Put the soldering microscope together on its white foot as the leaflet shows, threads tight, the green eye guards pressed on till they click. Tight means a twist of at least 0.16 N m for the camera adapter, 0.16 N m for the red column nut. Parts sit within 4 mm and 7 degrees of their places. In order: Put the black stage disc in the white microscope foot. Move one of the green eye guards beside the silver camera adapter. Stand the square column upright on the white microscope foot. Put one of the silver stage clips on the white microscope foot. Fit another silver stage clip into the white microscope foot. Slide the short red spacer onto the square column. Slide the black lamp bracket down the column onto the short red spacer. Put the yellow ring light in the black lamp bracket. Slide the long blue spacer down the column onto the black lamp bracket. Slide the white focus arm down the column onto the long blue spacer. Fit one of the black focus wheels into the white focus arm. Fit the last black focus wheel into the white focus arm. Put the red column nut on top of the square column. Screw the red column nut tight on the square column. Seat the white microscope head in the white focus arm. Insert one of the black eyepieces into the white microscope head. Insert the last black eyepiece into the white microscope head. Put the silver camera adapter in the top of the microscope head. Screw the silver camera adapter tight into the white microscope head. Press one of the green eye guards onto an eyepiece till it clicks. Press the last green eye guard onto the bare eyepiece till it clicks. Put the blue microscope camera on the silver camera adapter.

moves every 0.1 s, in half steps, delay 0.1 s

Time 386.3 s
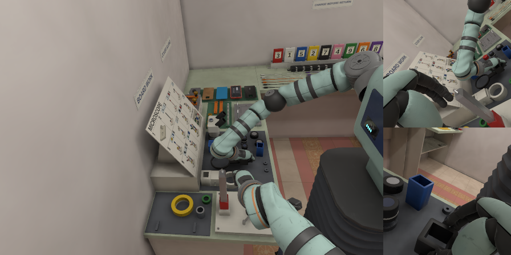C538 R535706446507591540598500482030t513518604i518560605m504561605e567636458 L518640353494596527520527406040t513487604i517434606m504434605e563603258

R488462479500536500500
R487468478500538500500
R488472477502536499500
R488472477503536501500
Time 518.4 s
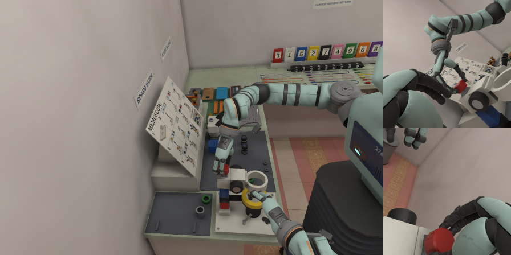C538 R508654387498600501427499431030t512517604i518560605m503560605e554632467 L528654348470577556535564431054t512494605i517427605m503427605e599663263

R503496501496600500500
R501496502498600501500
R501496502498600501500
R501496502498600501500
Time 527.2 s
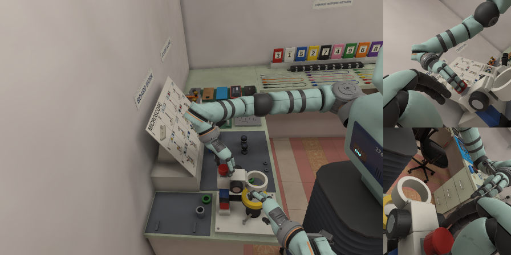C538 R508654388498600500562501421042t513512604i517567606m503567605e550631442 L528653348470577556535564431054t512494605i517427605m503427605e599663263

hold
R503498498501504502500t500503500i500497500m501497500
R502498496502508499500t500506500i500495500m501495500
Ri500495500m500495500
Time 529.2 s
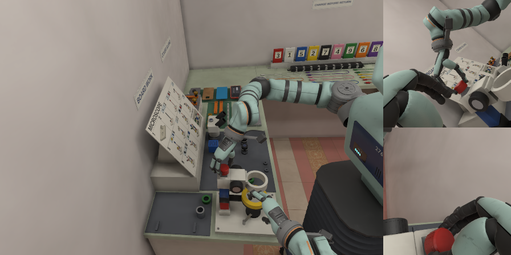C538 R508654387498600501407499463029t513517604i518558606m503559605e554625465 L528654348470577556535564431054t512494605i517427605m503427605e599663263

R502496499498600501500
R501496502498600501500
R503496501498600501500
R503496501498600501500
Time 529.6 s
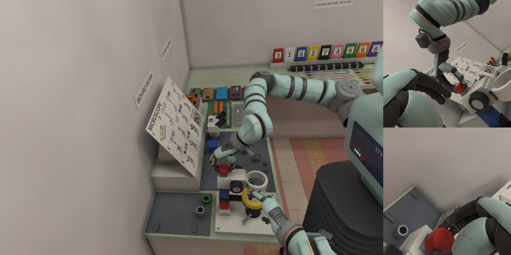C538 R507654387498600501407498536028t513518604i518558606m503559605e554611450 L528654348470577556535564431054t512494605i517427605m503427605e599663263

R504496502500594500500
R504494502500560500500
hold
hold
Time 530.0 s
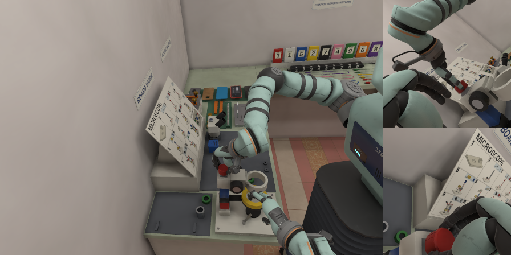C538 R507654387498600501432498573028t513518604i518558606m503559606e556603437 L528654347470577557535564431054t512494605i517427605m503427605e599663263

R505494501500500500500t502504500i499496499
hold
Rt501503499i499497499m500498499
R504496502500496500500t500501500i500499500m500499500
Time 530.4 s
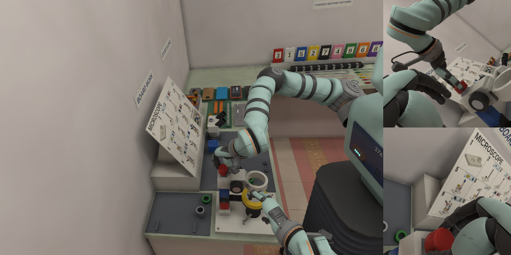C538 R507654387498600502432497573029t513518605i518559606m503560606e556603437 L528654348470577556535564431054t512494605i517427605m503427605e599663263

R504496502500486500500t500499500i501500500m500501500
R505496501502452499500t500499500i500501500m500501500
R505498501501418497500t500498500i500502500m500502500
R504496502501404497500t500497500i500502500m500502500
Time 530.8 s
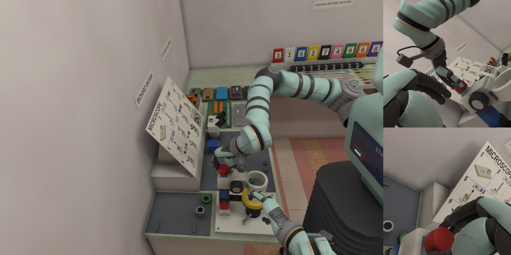C538 R508654387498600502411498545033t513516605i518561606m503562606e554608447 L528654347470577557535564431054t512494605i517427605m503427605e599663263

R504496502502402499500t500494500i500506500m500506500e490580581
R504498502502400499500t499496500i500507499m500506499
R504498502502400499500i500505499m500504499
R504500502502400499500i500501500m500501500 L503498501
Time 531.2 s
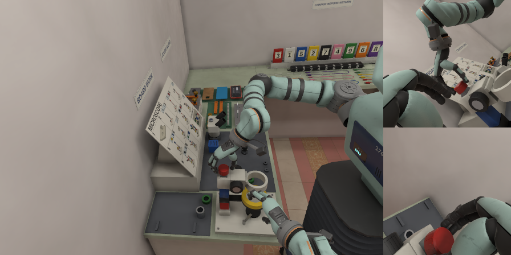C538 R508654387498600502404499472043t513512605i518568605m503567605e554624463 L528654348470577556535564431054t512494605i517427605m503427605e599663263

R502500503502400499500
R502498503501400497500
R502498503501402497500
R503498501502400499500t500501500
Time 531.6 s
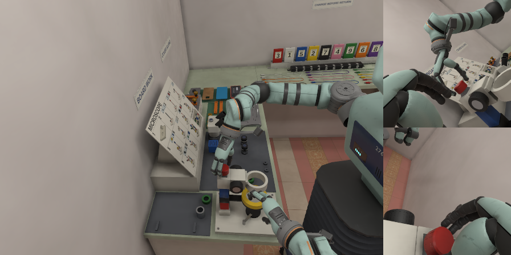C538 R508654387498600502449500414043t513511605i518567606m503567606e554634467 L528654348470577556535564431054t512494605i517427605m503427605e599663263

R503498501502400499500
R503498501502400499500
R501498502500406500500
R503496501500442500500
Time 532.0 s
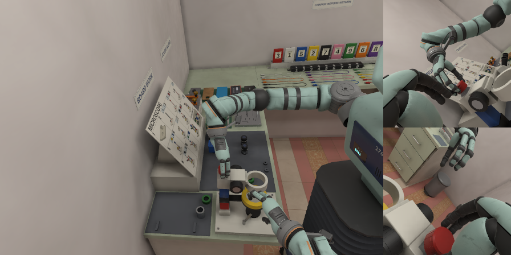C538 R508654387498600501512501401042t513512605i518567606m503567606e552636459 L528654348470577556535564431054t512494605i517427605m503427605e599663263

R505496501501480502500
hold
hold
hold
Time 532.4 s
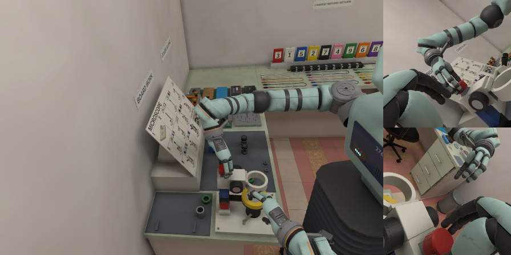C538 R508654387497600501529501404042t513512605i518567606m503567606e551635453 L528654348470577556535564431054t512494605i517427605m503427605e599663263

R501498502
R501498502500502500500t500505500i500494500m500494500
R501498502499506498500
R501498502499506498500t500505500i500494500m500494500
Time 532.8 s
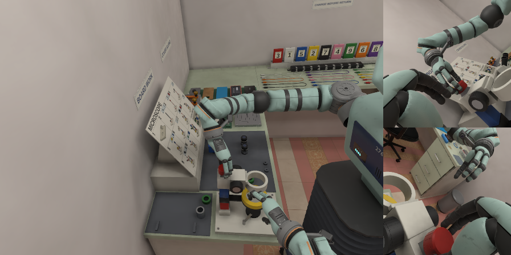C538 R508654387498600500527501404035t513515605i518563606m503563606e551635453 L528654347470577556535564431054t512494605i517427605m503427605e599663263

Rt500504500i500493500m500494500
Rt500499500i500493500m500494500
Rt500499500i500498500m500494500
Rt500504499i499496499m500499499
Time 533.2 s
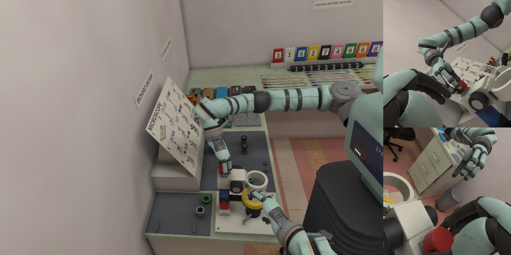C538 R508654387498600500526501403031t513515605i518558606m503558606e551635453 L528654347470577556535564431054t512494605i517427605m503427605e599663263

R502498503t500509499i499495499
R502498503500524500500t500508499i500496499
R502498503500564500500i500496499
R502496503498590501500t501505499m501498500e513512560
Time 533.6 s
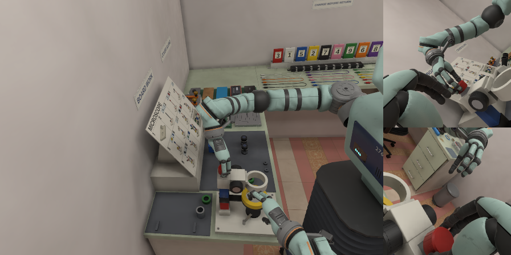C538 R508654387499600501504501400029t512517605i518559606m503559605e552636459 L528654347470577557535564431054t512494605i517427605m503427605e599663263

R503496501497598502500t502506499
R503498501497600502500i499495499m500498499
R503496501498600501500
R502496499498600501500
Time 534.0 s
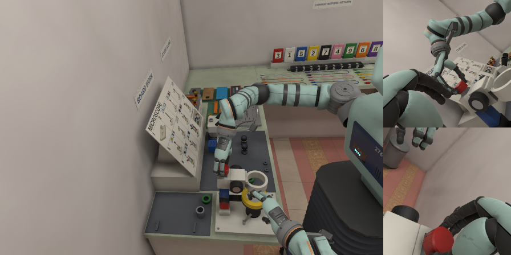C538 R508654387498600501435500424029t512517604i518559606m503559605e554631468 L528654348470577556535564431054t512494605i517427605m503427605e599663263

R502496499498600501500e497456479
R503496501498600501500
R502496499498600501500
R502496499498600501500
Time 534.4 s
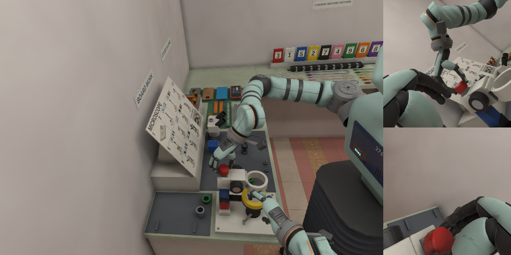C538 R507654387499600501401499490029t512517604i518559606m503559605e554620460 L528654348470577556535564431054t512494605i517427605m503427605e599663263

R503496501498600501500
R501496502500602500500
R500496500500602500500
R503494501501578502500
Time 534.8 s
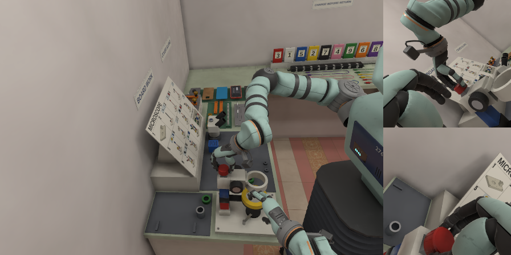C538 R507654387499600500421499561029t512517604i518558606m503558605e555606442 L528654348470577556535564431054t512494605i517427605m503427605e599663263

R503494501501538502500t503506499
hold
hold
hold
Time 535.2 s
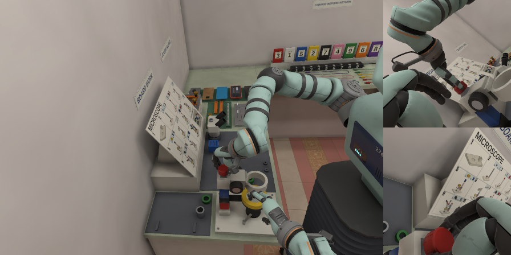C538 R507654387498600501432498573029t511516604i518558606m503559605e556603437 L528654348470577556535564431054t512494605i517427605m503427605e599663263

hold
hold
hold
R503494501t504506499m500499500
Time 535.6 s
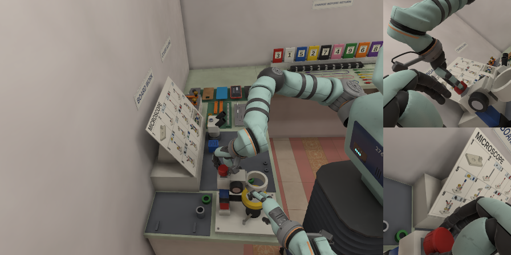C538 R507654387498600501432498573029t512516604i518558606m503559605e556603437 L528654347470577556535564431054t512494605i517427605m503427605e599663263

hold
hold
R504496502500496500500t503505500i500496499
R504496502500492500500t501502500i500499500m500499500
Rt499499500i500501500m500501500
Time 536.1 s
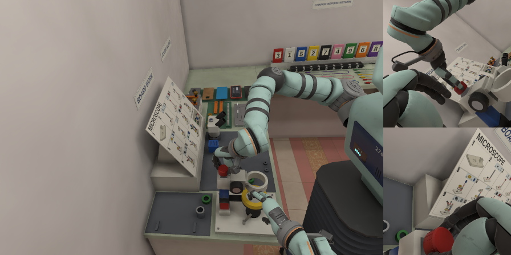C538 R507654387498600501430498571030t512516605i518559606m503559605e556604438 L528654347470577556535564431054t512494605i517427605m503427605e599663263

R503496501500492500500t499499500i500501500m500502500
R503496501502456499500t500498500i500502500m500503500
R504498502502416499500t500497500i500502500m500503500
R505498504499398498500t500495500i500507500m500506500e484574594
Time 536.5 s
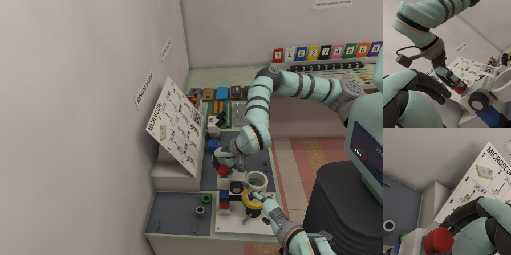C538 R507654386499600502415498553034t512515605i518561606m503562606e555605441 L528654347470577557535564431054t512494605i517427605m503427605e599663263

R505496504499394498500t500497500i500507499
R502496503500394500500t501499500i500505499
R501496502501402502500i500501500m501501500
R503498501501440502500i500499500
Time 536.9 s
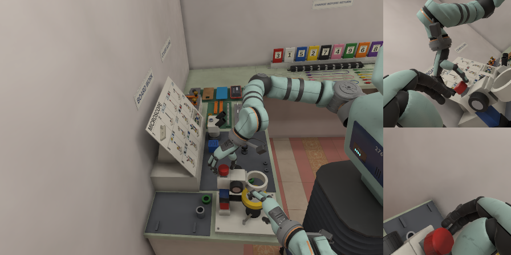C538 R508654387498600501403499477043t512512605i518568605m503567606e553621461 L528654348470577556535564431054t512494605i517427605m503427605e599663263

R503498501500478500500
R503498501
hold
hold
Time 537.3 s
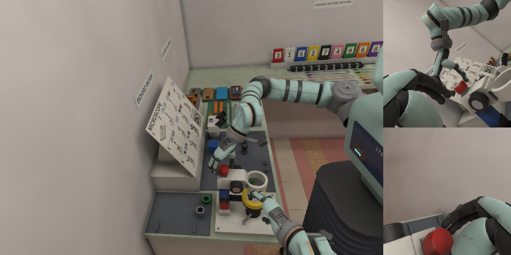C538 R508654387498600501409499459042t513512605i518567605m504567606e554626465 L528654347470577556535564431054t512494605i517427605m503427605e599663263

hold
hold
R504500502
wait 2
R501496502
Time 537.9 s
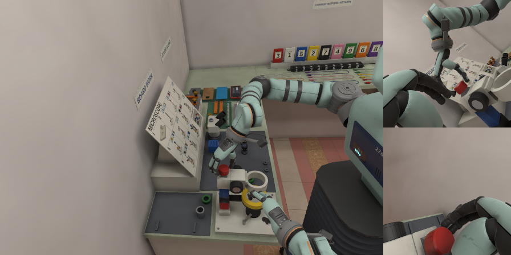C538 R508654387498600501409499459042t513512605i518567605m504567606e554626465 L528654348470577556535564431054t512494605i517427605m503427605e599663263

hold
R502496503498502501500t500506500i500494500m500494500
R502494503498506501500t500511500i500489500
R502494503497506499500t500507500i500495500m500494500
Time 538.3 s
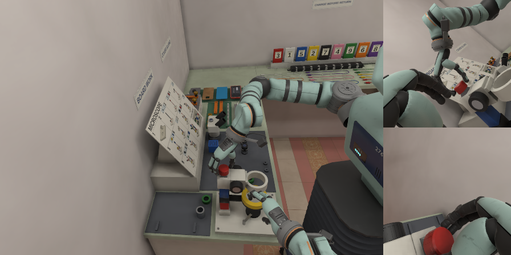C538 R507654387498600500408498461037t513514605i518564605m504564606e554626465 L528654348470577556535564431054t512494605i517427605m503427605e599663263

Rt500499500i500494500m500494500
R501498502500502500500t501505499i499495499m500498499
Rt502518496i499487497m500495498
R504496502t503530490i499482494m500493497
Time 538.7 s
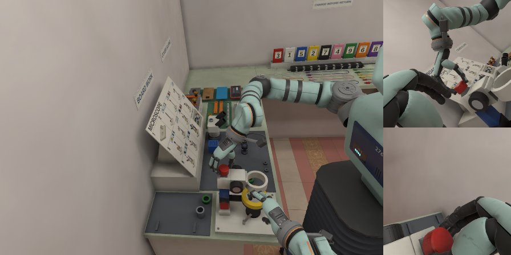C538 R507654387498600500407498463030t512516605i518559606m504559605e554626465 L528654347470577556535564431054t512494605i517427605m503427605e599663263

Rt503532488i499480493m500492497
R502496503500510500500t504532488i499478493m500490497
R502494503500530500500
R503494501500542500500
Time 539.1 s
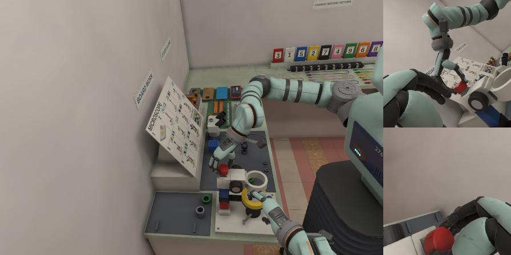C538 R507654387498600500404498473027t511519604i518559606m503559605e554624464 L528654348470577556535564431054t512494605i517427605m503427605e599663263

R504494500500546500500
R503494501499548498500t506529490i499480493
R503494501499548498500t507526491i499482494m501491497
R503494501500548500500t508523493i498485495
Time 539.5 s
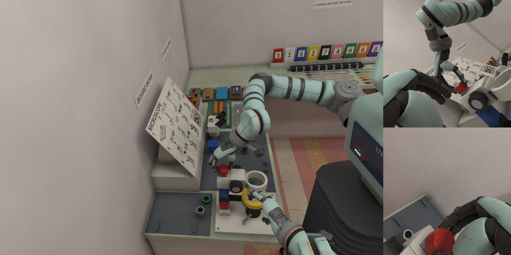C538 R507654387498600500400498507027t508519604i519558605m504560605e553617457 L528654347470577556535564431054t512494605i517427605m503427605e599663263

R502494503500548500500t509521494i498487496m500492497
R502494503500538500500t508520495i498489497
hold
Rt509523493i498487496
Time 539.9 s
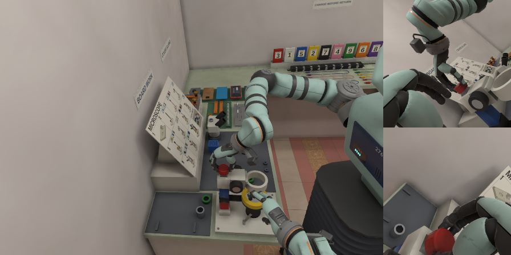C538 R507654387498600501405498532028t509518604i519557605m503560605e554612451 L528654347470577557535564431054t512494605i517427605m503427605e599663263

R502494503497502499500t510525492i498485495m500492497
Rt510528490i498483494m500491497
R504494502500502500500t511531489i498481494m500490497
Rt511531488i498481493m500489497
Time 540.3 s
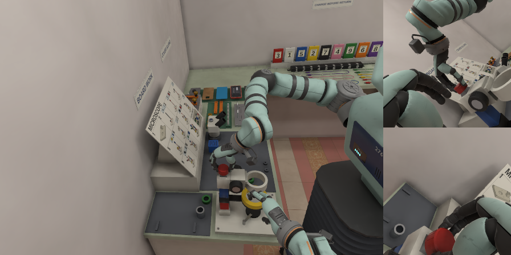C538 R507654387498600500405498532027t509519604i518557605m503559605e554612451 L528654348470577556535564431054t512494605i517427605m503427605e599663263

Rt511531488
Rt511530489m501490497
Rt511528490i499482494m501491497
R504492502t511526491i499484495m501492497
Rt511523493i499486496
R504492502t511521494i499487496m500493498
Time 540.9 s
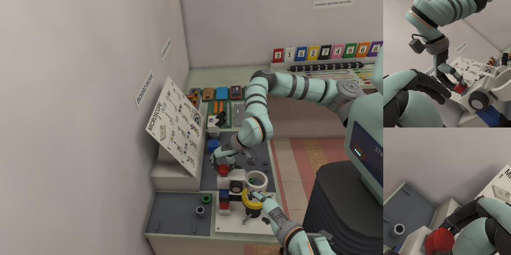C538 R507654387498600500405498532027t510519604i518558605m503559605e554612451 L528654348470577556535564431054t512494605i517427605m503427605e599663263

Rt511520494i499488496
Rm500494498
R504492502t511519495i499488497
R504492502500512500500t511523493i499485496m501493498
R504492502500522500500t511527491i498482494m501491497
R504492502500518500500
R503492501
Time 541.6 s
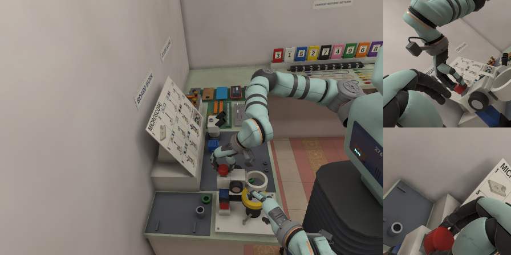C538 R507654387498600500409498541027t511519604i518558605m503559605e554610449 L528654347470577556535564431054t512494605i517427605m503427605e599663263

Ri499482494
hold
R504492502500504500500
R504492502500514500500
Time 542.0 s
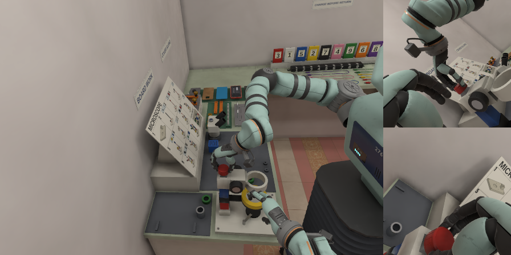C538 R507654387498600500409498542027t512519604i519558605m503559605e554609448 L528654348470577556535564431054t512494605i517427605m503427605e599663263

R502492503498522501500t510525491m500492497
R504492502498518501500
hold
hold
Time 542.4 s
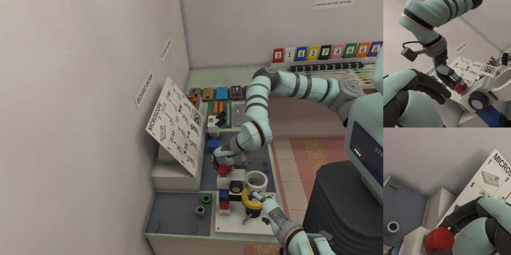C538 R507654387498600500414499551027t510519604i519558605m503559605e555608446 L528654347470577556535564431054t512494605i517427605m503427605e599663263

hold
R504492502500492500500t513525492i498483495
R504492502500482500500e493522511
R504492502500480500500
R504492502500482500500t511523493m501493498
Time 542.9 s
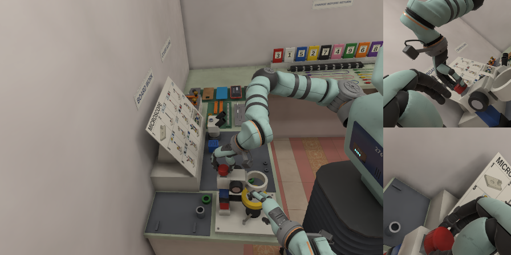C538 R507654387498600500409499542027t513519604i519559606m503559605e554611449 L528654348470577556535564431054t512494605i517427605m503427605e599663263

R503492501500488500500t509522493i498484495m501494498
Rt508521493
Rt507520494i498485495m500495498
Rt506520494
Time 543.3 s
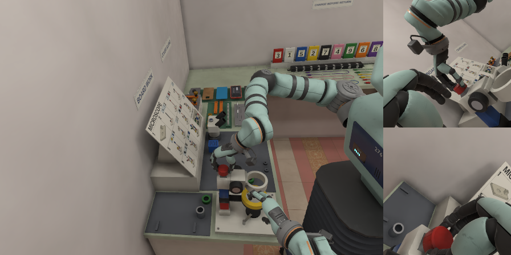C538 R507654387498600500406498535027t515519605i519559606m503558605e554612450 L528654348470577556535564431054t512494605i517427605m503427605e599663263

Rt505516496i498488497m500496499 L505492501
R504490502t502506499i499496499m501499499 L518470503493500497500
Rt501500500i500501500m500501500 L536446502486500492500
Rt501499500i501501500m500501500 L554436501480500491500
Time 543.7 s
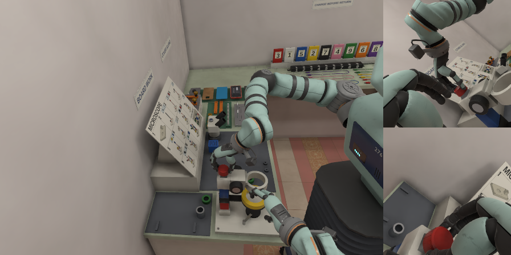C538 R507654387498600500406499535030t515517605i518560606m503559605e554612450 L532648347473581552536559428054t512494605i517427605m503427605e599655260

Rt501499500i501502500m500502500 L564440502480502491500
Rt500499500i500502500m500502500 L559462502483502491500
R502492503t500495500i500505500m500506500 L548484502489500493500
R502472511t498491499i499511499m500510499 L526494501495500496500
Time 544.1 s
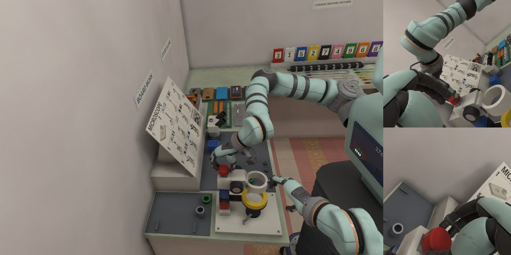C538 R508653387498600500407498536034t515516605i519562606m503562605e554611450 L543640347477588542539548422054t512494605i517427605m503427605e601642257

R502456522t498487500i499514500m501515500
R502474557500496500500t498485500i499515500m501516500 L504498502
R502506590500494500500
R501522607500494500500
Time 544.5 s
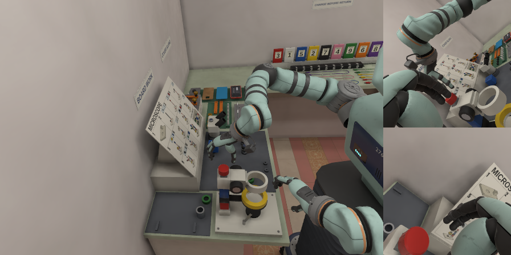C538 R507649398498600500406498534068t513499605i518580606m504580605e556610461 L545640346478588542540547421054t512494605i517427605m503427605e603640256

R500526609500494500500
R501526607502494499500
R501526604502494499500e537538585
R502526601500494500500e544536581
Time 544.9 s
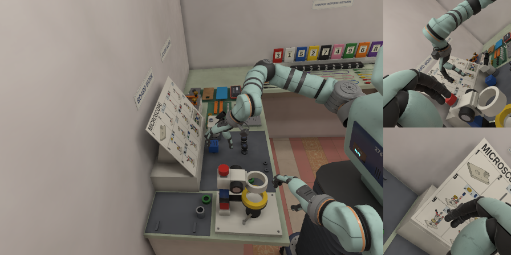C538 R507655422498600500404498529071t513497605i518581606m504581605e564617482 L545640347478588542540547421054t512494605i517427605m503427605e603640256

R501526604500494500500e552532579
R502526606501494497500
R501526604501494497500
R499524603500494500500
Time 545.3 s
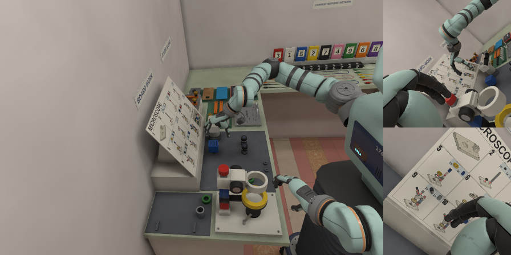C538 R507662444499600500403499524071t513497605i518581606m504581605e576622499 L545640347478588542540547421054t512494605i517427605m503427605e603640256

R499526603501494502500
R501526604500494500500
R501524604500494500500
R500524602502492499500
